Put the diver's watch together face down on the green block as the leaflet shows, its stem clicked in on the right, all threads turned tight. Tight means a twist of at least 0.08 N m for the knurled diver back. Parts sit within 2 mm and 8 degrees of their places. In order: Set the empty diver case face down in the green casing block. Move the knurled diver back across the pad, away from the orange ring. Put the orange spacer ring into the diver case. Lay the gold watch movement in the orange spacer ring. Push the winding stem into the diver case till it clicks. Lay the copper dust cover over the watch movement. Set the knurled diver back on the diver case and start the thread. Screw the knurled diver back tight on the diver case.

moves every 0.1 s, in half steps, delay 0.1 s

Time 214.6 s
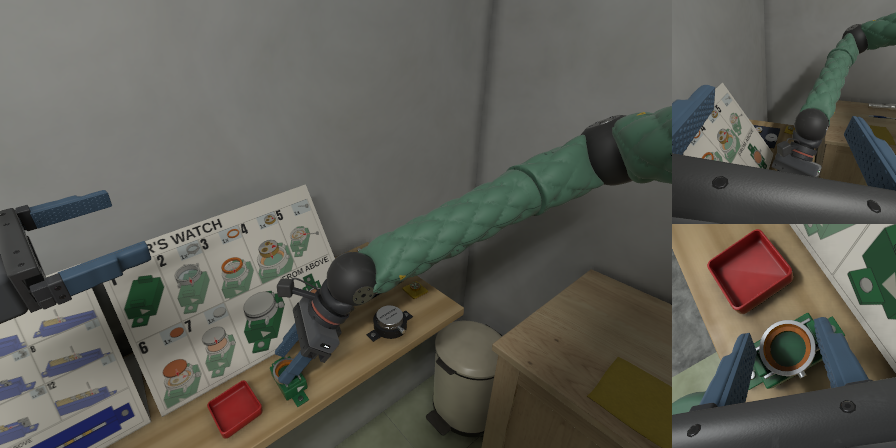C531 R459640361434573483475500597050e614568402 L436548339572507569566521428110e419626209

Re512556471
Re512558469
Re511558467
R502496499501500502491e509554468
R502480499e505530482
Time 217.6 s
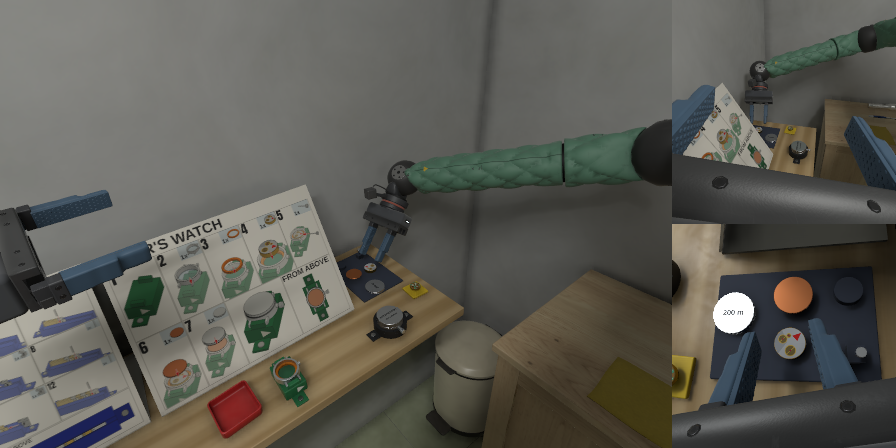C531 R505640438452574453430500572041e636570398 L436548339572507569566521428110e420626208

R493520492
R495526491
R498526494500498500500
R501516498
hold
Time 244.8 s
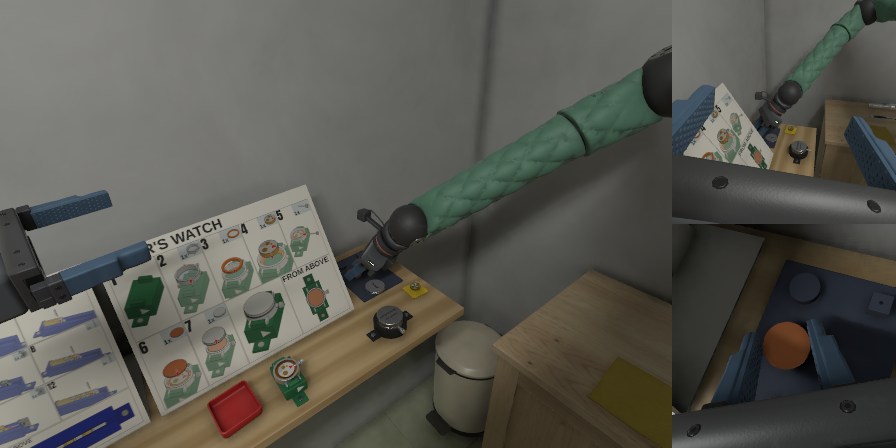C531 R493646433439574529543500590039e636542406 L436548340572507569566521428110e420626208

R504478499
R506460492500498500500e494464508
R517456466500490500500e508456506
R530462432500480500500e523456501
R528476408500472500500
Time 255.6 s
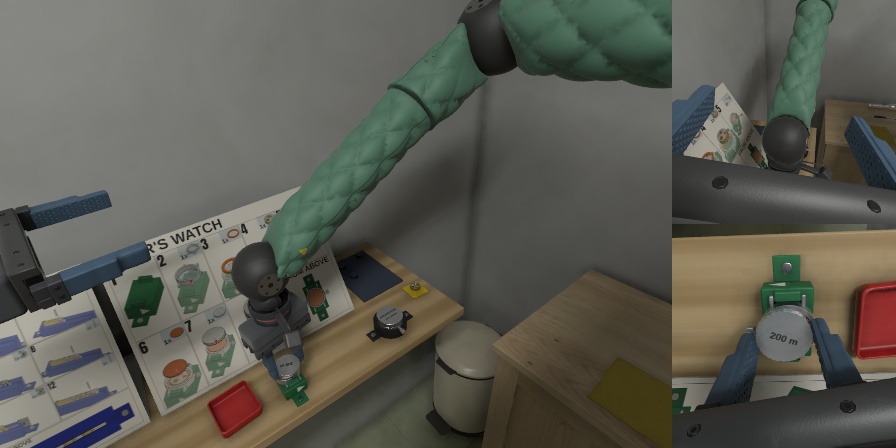C531 R462641362500600500429500430045e559517403 L436548339572507569566521428110e420626208

hold
R498500494
R498500492
R498500494
hold
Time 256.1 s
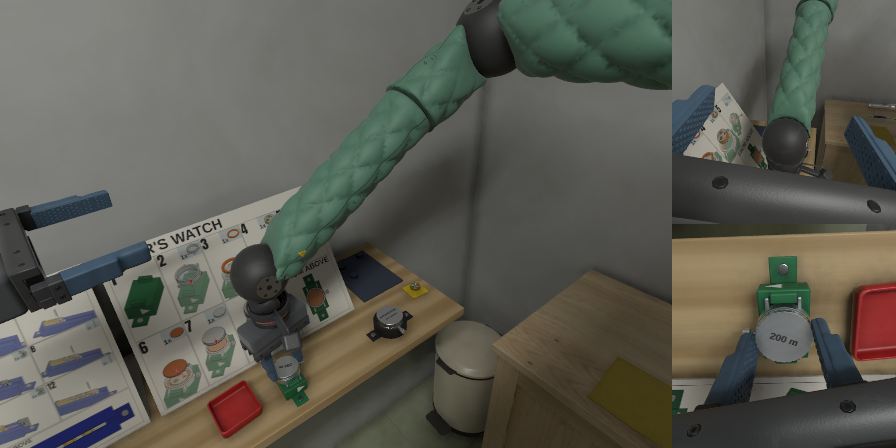C531 R461641361500600500429500430046e558517403 L436548339572507569566521428110e420626208

R504500499
R504498501
hold
hold
hold
R504498499500508500500
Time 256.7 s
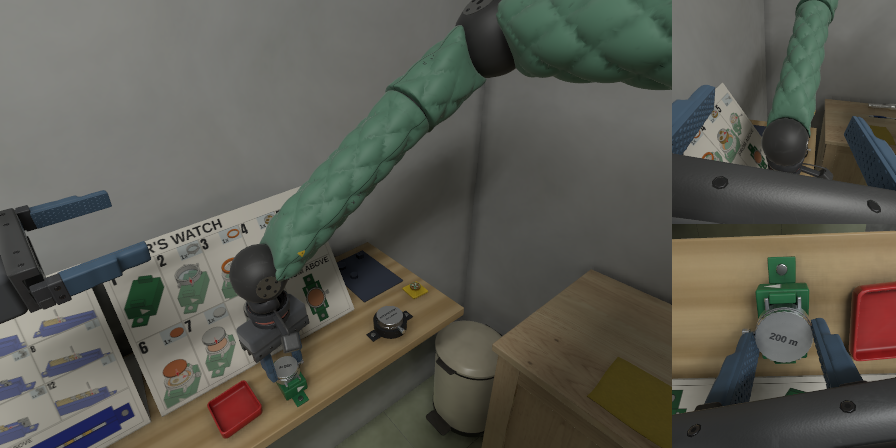C531 R461641361500600500429500430046e559517403 L436548339572507569566521428110e419626208

R504498499500518500500
R504498499500528500500
R502498499500538500500
R502498499500566500500e498512499
R502498499500592500500
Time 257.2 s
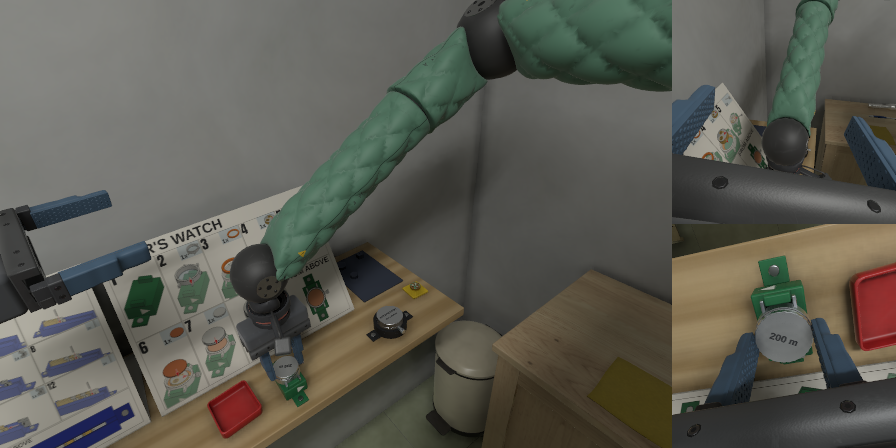C531 R461641361500600500416500446046e559518403 L436548339572507569566521428110e419626208

R502498499502602499500
R502498499502606499500
R504498499501608502500e504520501
R504498499501608502500 Le495506510
R504498499500606500500
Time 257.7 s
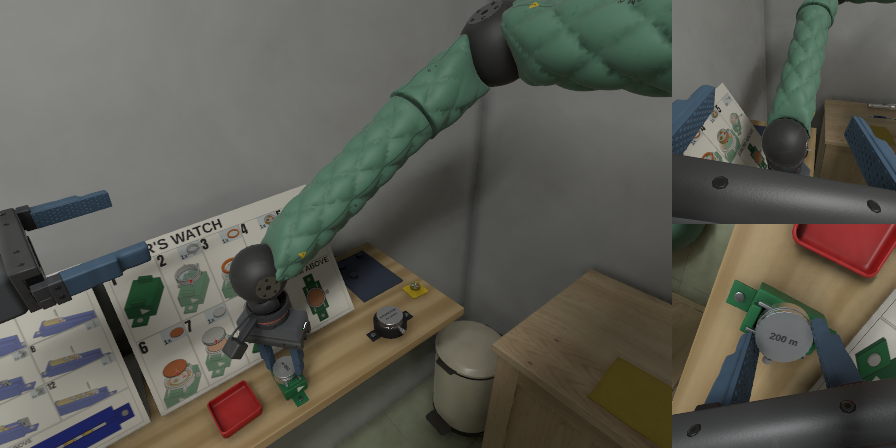C531 R461642361500600500407500536046e561521404 L436548339572507569566521428110e420625208

R502498499500608500500e502524499
R502498499500608500500
R504498499500608500500e499524498
R504498499500606500500
R504498499500608500500
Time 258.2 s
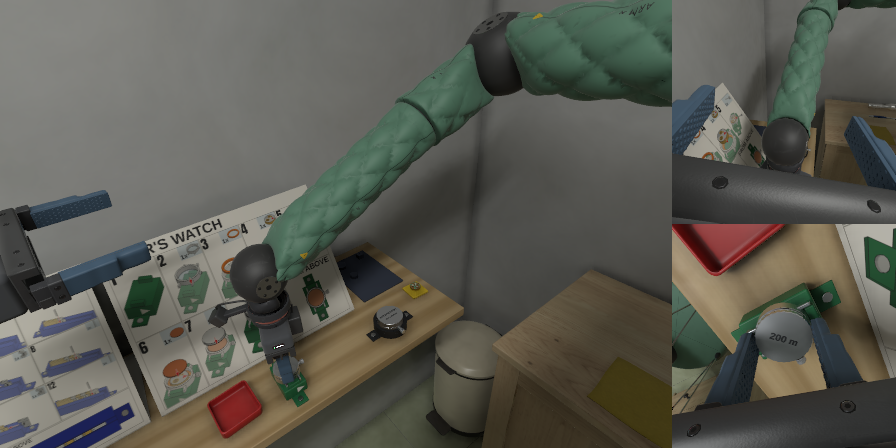C531 R461642361500600500480500598046e563525404 L436548339572507569566521428110e419626209

R504498499500608500500e504524499
R504498499500606500500
R503498497500606500500
R503498497500606500500e501528498
R502498499500608500500
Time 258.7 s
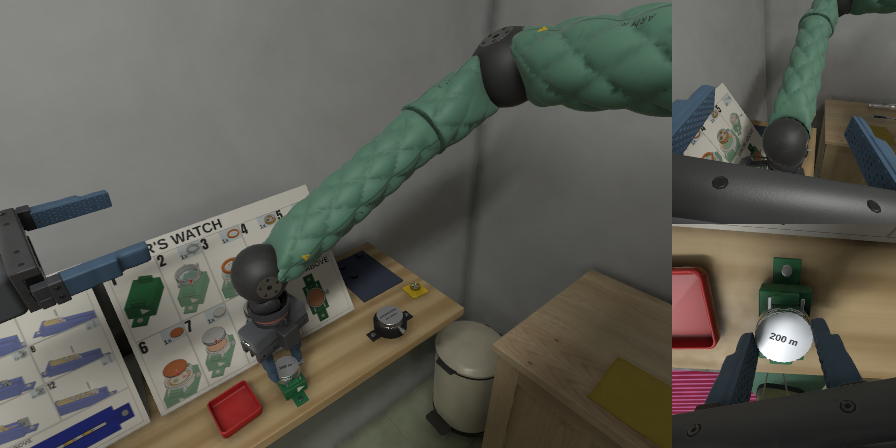C531 R461642361500600500571500570046e566531405 L436548339572507569566521428110e419626209

R502498499500606500500
R502498499500608500500e503528497
R502498499500606500500
R502498499500606500500
R504498499500598500500
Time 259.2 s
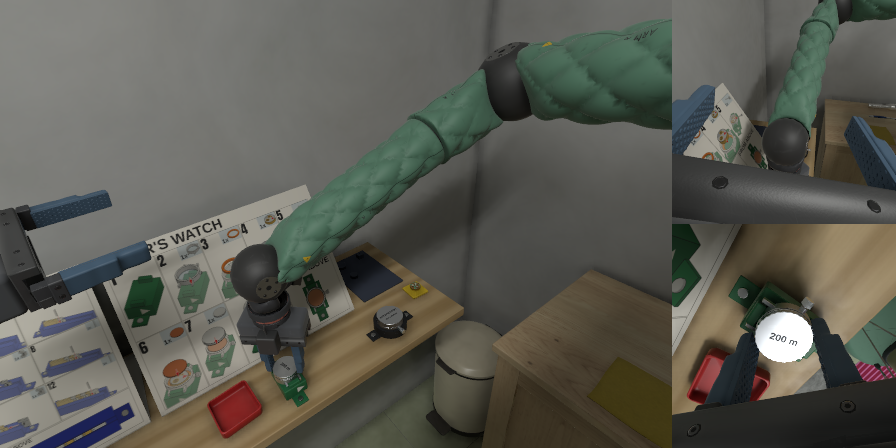C531 R461642361500600500597500477046e569537405 L436548339572507569566521428110e419626209

R504498499500564500500
hold
hold
hold
R502496499500484500510
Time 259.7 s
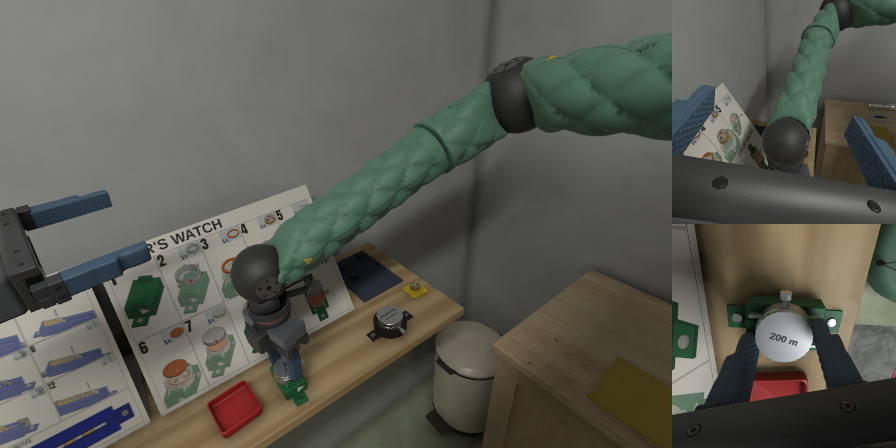C531 R461642361500600500576500435046e571541405 L436548339572507569566521428110e419626209

R502496499500462500500e485486498
R504496499500432500500
R501496498500404500500
R502496499500392500500
R502496499500388500500e480476498
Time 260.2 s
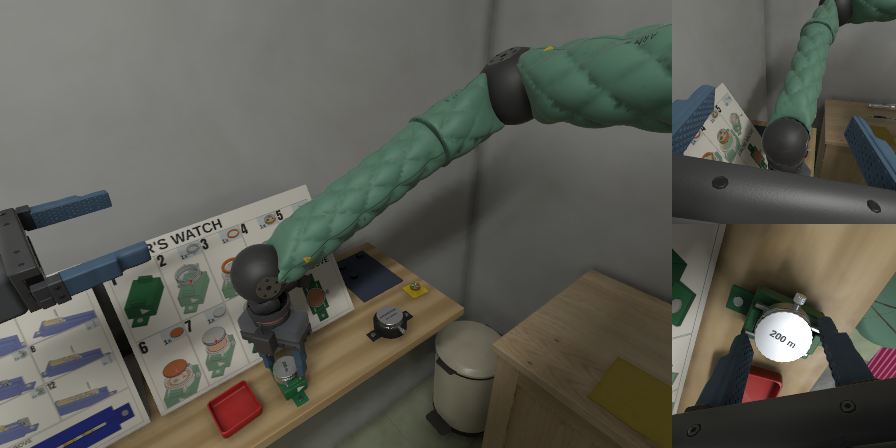C531 R461642361500600500597500477056e569537405 L436548339572507569566521428110e419626209

R504496499500390500500
R502496499500388500500
R503496497500390500500e484486496
R503498497500388500500
R502498499500390500500e484484496
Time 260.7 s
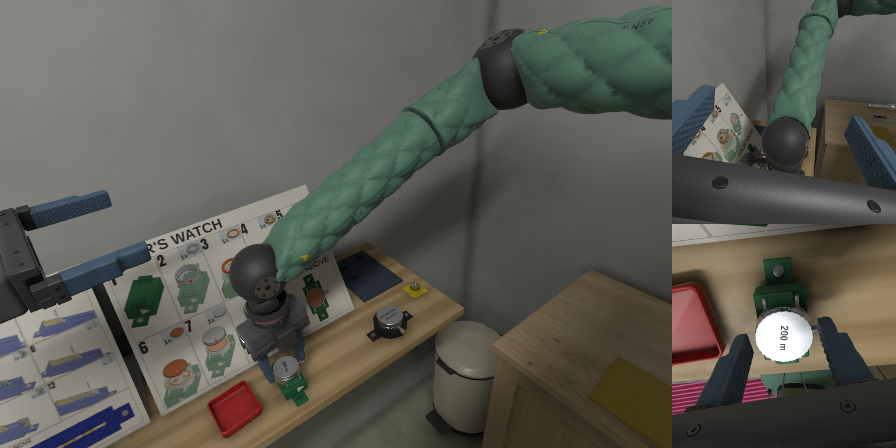C531 R461641361501600500568499573056e566530405 L436548339572507569566521428110e419626209

R502496499498390501500
R502496499498388501500
R504498499500390500500e486490496
R502496499501390502500
R502496499500390500500e482486495
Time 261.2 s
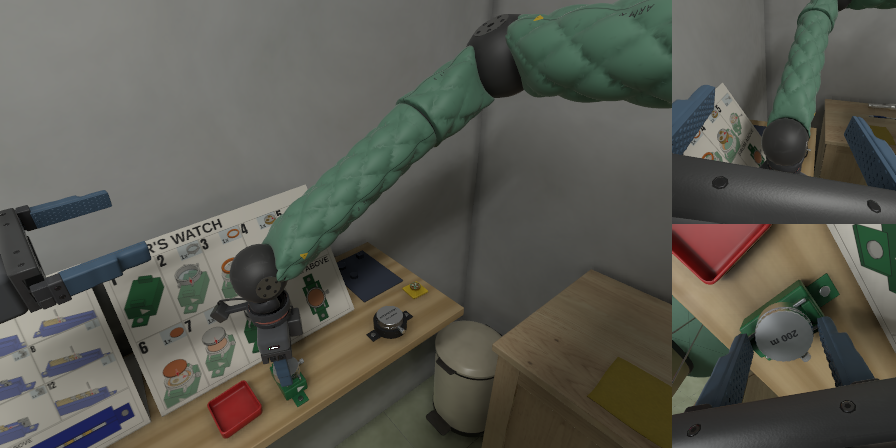C531 R461642361501600500472500596056e563525404 L436548339572507569566521428110e419626209

R504498499500388500500
R501496498500388500500
R502496499500388500500e488494495
R504498499500388500500
R504496499500390500500
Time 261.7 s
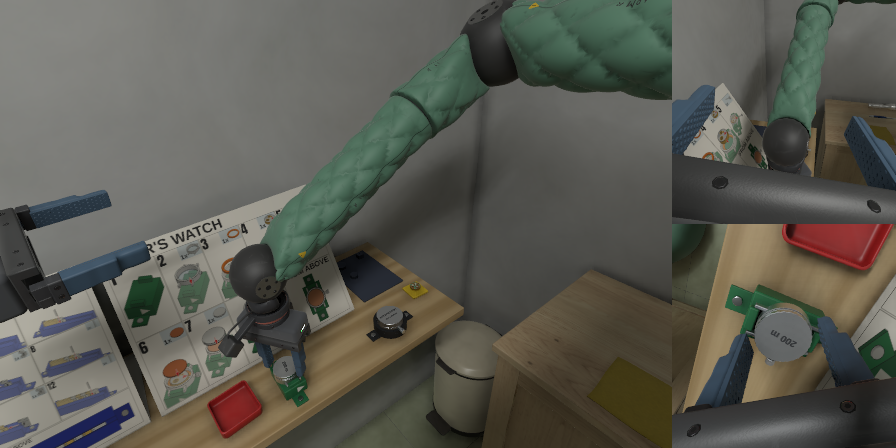C531 R461641361500600500403500525056e561520404 L436548340572507569566521428110e419626209

R503500497500390500500e484494494
R501496498500390500500
R502496499500388500500
R502496499499390498500
R504498499499388498500e488500495
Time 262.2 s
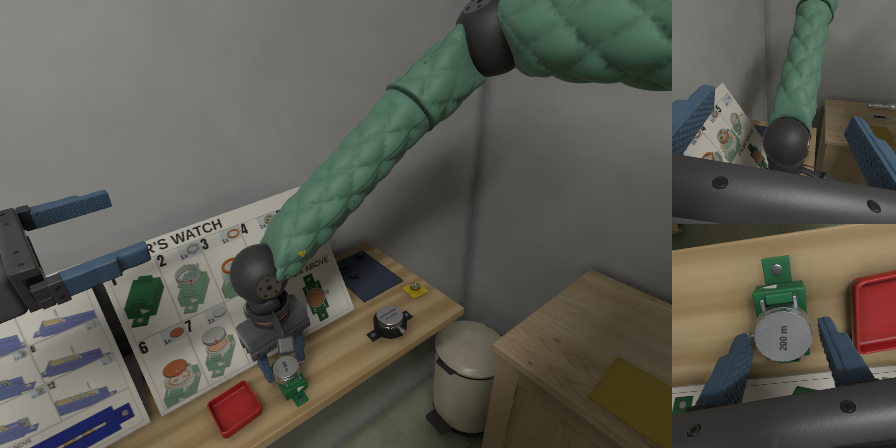C531 R461641361500600500429500430056e559517403 L436548339572507569566521428110e419626209

R504496499500388500500
R502496499501398502500
R502498499500434500500
R502498499500474500500
hold
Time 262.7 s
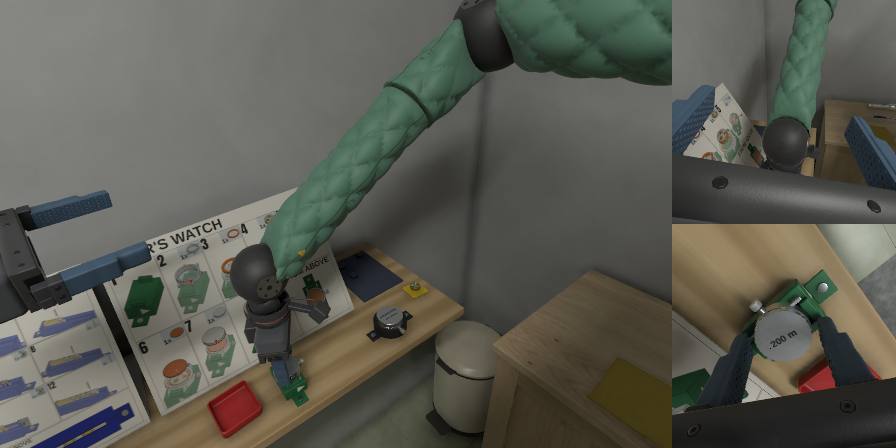C531 R461641361500600500508500400056e557515403 L436548339572507569566521428110e419626209

hold
R504496499500510500481
R504496499500518500500e493506498
R504498499500526500500
R502498499500540500500
